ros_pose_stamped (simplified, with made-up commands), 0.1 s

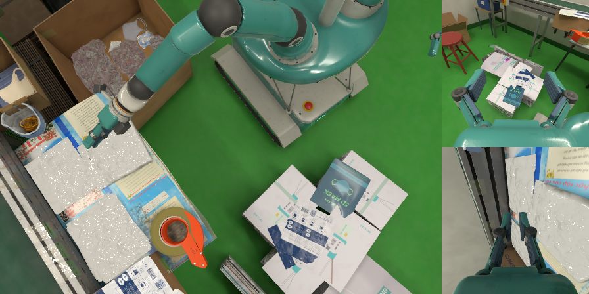R -10 -830 751, 0 -87 -50, 1 50 -87, 14. L 416 29 898, 59 -75 -29, -78 -63 3, 96. Camera 406 -679 1809, -17 12 -98, 60 80 -1
right_pose: {position: {x: -0.0100, y: -0.8298, z: 0.7509}, orientation: {x: 0.004, y: 0.866, z: -0.500, w: 0.002}}
right_gripper: {position: 0.0137}
left_pose: {position: {x: 0.4158, y: 0.0286, z: 0.8976}, orientation: {x: 0.728, y: -0.340, z: 0.532, w: 0.268}}
left_gripper: {position: 0.0960}

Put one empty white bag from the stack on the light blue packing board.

right_pose: {position: {x: -0.0066, y: -0.8086, z: 0.7808}, orientation: {x: 0.003, y: 0.866, z: -0.500, w: 0.002}}
left_pose: {position: {x: 0.4157, y: 0.0286, z: 0.8977}, orientation: {x: 0.728, y: -0.340, z: 0.532, w: 0.268}}
